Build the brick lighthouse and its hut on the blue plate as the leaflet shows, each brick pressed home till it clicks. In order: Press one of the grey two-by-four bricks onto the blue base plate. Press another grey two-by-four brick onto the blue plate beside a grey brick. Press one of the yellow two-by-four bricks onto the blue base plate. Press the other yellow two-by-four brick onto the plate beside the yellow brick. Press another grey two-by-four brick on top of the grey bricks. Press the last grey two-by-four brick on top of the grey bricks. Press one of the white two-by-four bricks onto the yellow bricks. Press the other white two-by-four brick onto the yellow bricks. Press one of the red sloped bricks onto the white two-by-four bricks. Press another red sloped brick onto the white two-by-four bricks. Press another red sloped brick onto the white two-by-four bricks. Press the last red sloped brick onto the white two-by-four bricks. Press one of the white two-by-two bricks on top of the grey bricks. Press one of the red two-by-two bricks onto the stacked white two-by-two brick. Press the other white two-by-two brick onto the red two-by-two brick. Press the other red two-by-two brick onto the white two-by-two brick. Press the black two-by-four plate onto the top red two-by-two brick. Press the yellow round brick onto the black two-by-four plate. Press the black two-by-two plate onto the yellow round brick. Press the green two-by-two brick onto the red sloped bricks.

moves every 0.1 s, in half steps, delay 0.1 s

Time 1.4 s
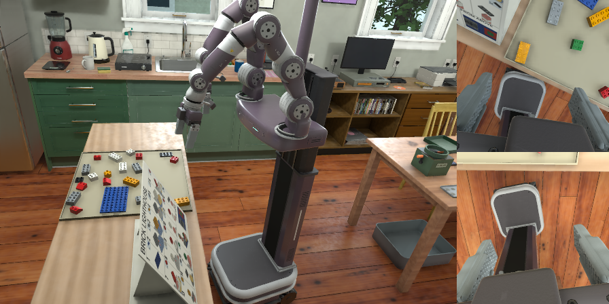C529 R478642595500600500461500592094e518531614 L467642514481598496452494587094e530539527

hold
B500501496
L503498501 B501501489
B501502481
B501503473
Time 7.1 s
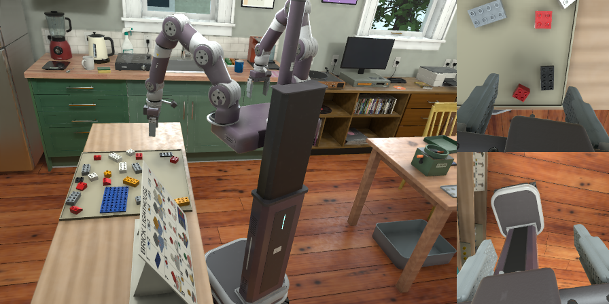C529 R546642653500600500584500554094e572531617 L422676590495600503491497600079e452553577

L448566424498460497500
L450568427498462497500
L454572434498462497500
L462572443499464498500
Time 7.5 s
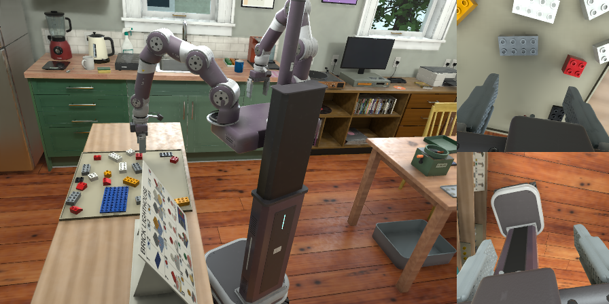C529 R546642653500600500584500554094e572531617 L411691574499600501463498593079e439566569

L475560461497476499500
L488544479497488499500
L497524490
L501506497
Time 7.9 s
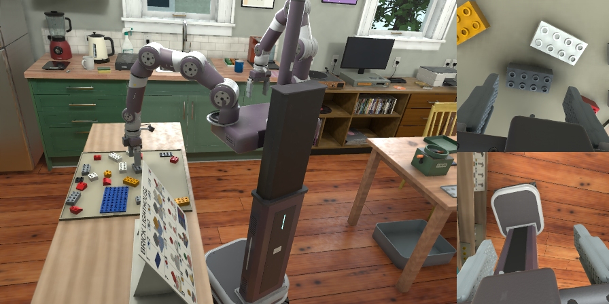C529 R546642653500600500584500554094e572531617 L406703567501600500450500586079e431579564

L502498499501500502500
hold
hold
hold
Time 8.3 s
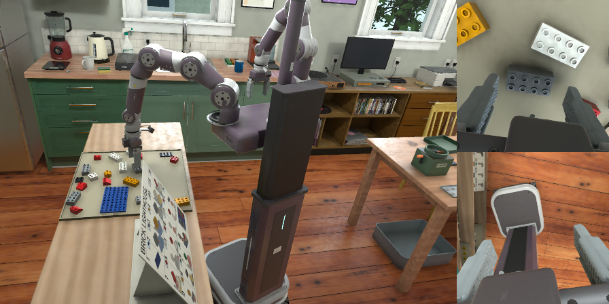C529 R546642653500600500584500554094e572531617 L406703567500600500449500586079e431580564

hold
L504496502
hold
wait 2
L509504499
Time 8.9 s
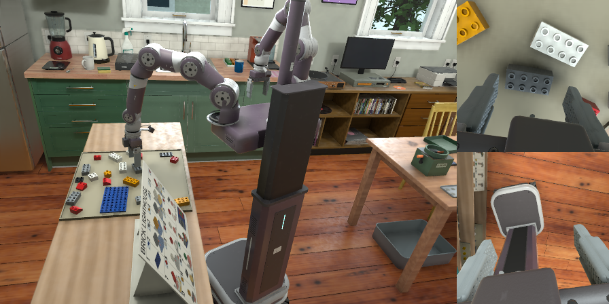C529 R546642653500600500584500554094e572531617 L406703568500600500450500586079e431580564

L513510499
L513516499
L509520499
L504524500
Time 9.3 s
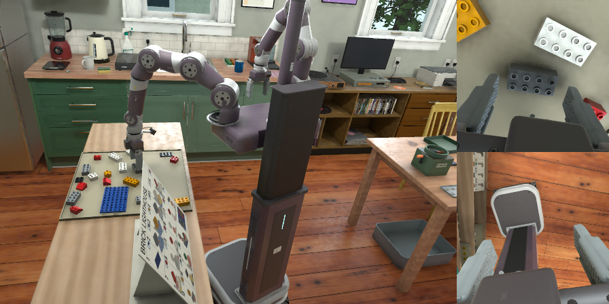C529 R546642653500600500584500554094e572531617 L408706567500600500450500586079e431581564

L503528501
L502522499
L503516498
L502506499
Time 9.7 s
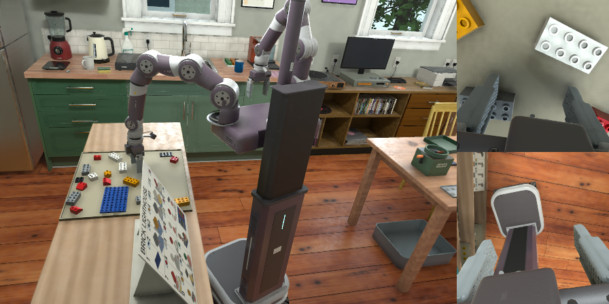C529 R546642653500600500584500554094e572531617 L408711567500600500450500586079e429586565

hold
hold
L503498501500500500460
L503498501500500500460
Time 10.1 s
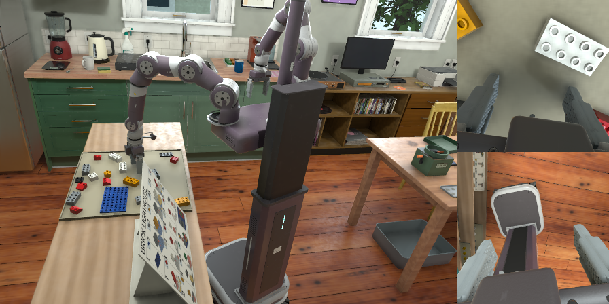C529 R546642653500600500584500554094e572531617 L408712568500600500449500586079e429587565

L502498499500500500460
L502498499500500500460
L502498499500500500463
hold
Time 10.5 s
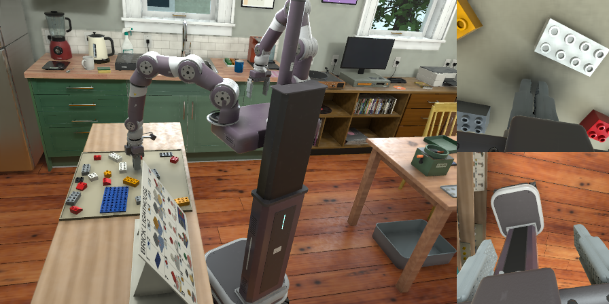C529 R546642653500600500584500554094e572531617 L408712568500600500449500586000e429588565

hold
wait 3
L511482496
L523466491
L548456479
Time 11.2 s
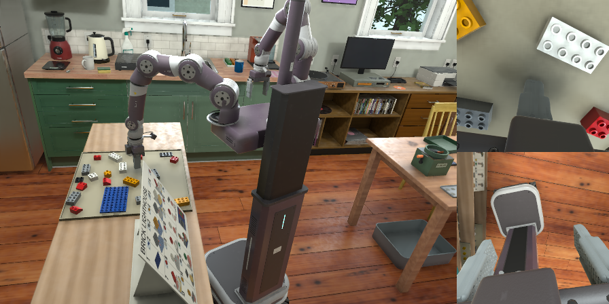C529 R546642653500600500584500554094e572531617 L409710567500600500449500586000e429586565

L573454466500504500540
L583464460500506500540
Re500502500 L583480460500504500540e508472474
L562502471500502500533e497496483
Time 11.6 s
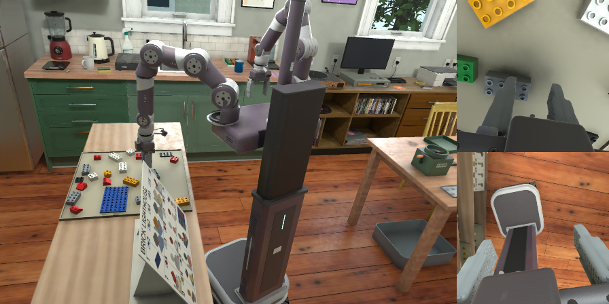C529 R546642653500600500584500554094e572531617 L424702560500600500452500588052e434576560

L536516483e493514488
L517514493e495514496
L506504499e498506501
Le499502503
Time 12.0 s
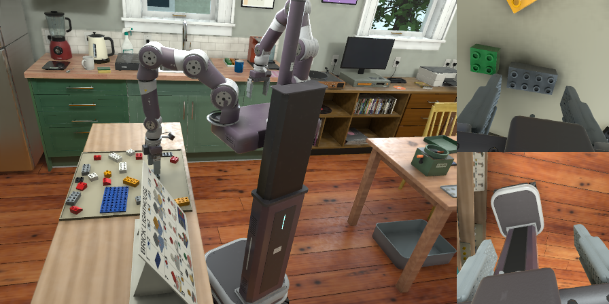C529 R546642653500600500584500554094e573531617 L430704557500600500452500588073e433577557

hold
hold
L502504499
L502510499
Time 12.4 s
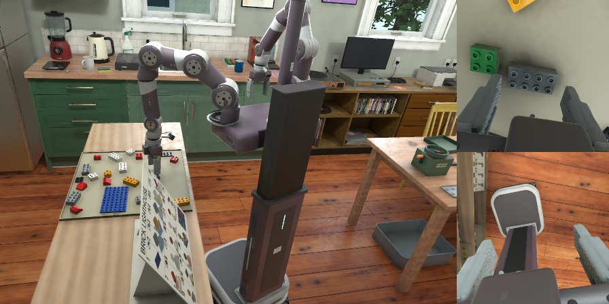C529 R546642653500600500584500554094e572531617 L430704557500600500452500588073e433577558

L502514499
L502516499
L503520501
L503522501
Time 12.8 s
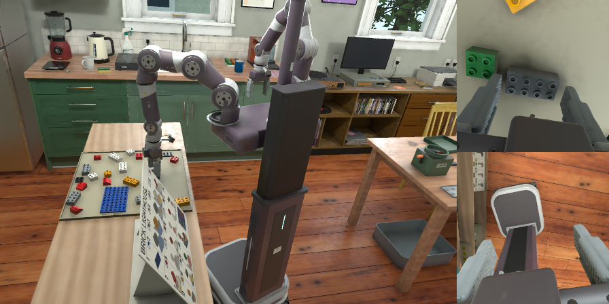C529 R546642653500600500584500554094e572531617 L430708557500600500452500588073e432580557

L503518501
L502512499
L500504500
hold
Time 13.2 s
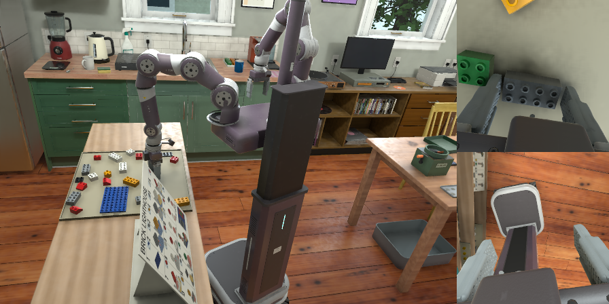C529 R546642653500600500584500554094e573531617 L430712557500600500452500588073e430584558

hold
L504498500500500500460
L502500499500500500460
L502500499500500500460
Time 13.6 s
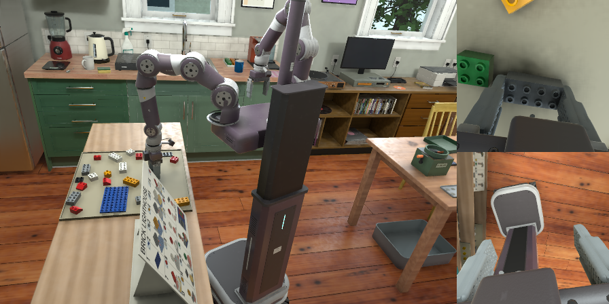C529 R546642653500600500584500554094e572531617 L430712557500600500452500588062e430584558

L502500499500500500490
L502500499500500500490
L502500499500500500490
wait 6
L500482496500502500500
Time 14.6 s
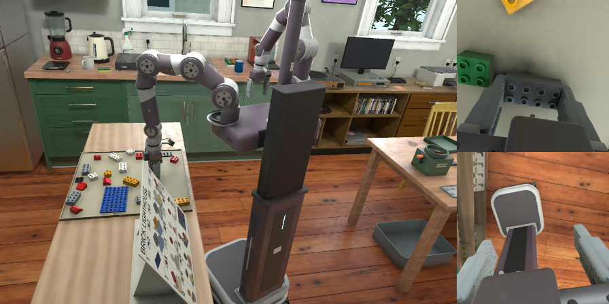C529 R546642653500600500584500554094e572531617 L430712557500600500452500588062e430584558

L496464489
L484450465500506500500
L471446443500510500500
L461452421500512500500
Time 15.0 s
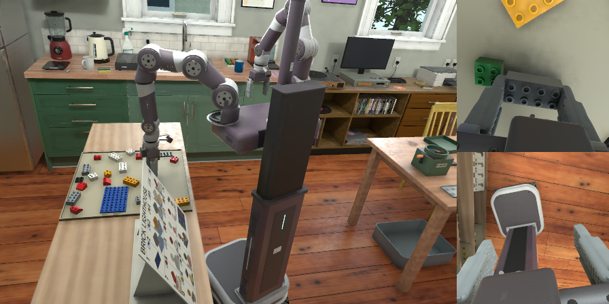C529 R546642653500600500584500554094e572531617 L428704552500600500455500589062e432578554

Re500498500 L453462412500512500500e518474432
L448470408500514500500
L448476408500514500500
L450484404498514501500
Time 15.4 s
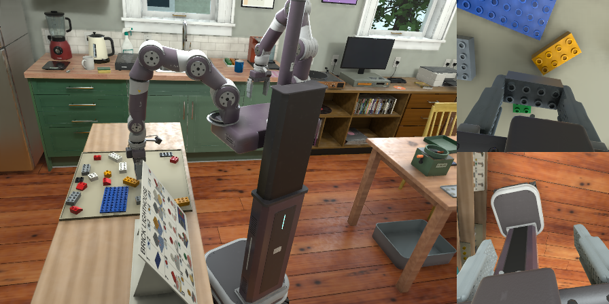C529 R546642652500600500584500554094e572531617 L417697534500600501464499593062e435572540

L451490406498512501500
L449496405498514501500
L449502405498514501500
L451510408498514501500
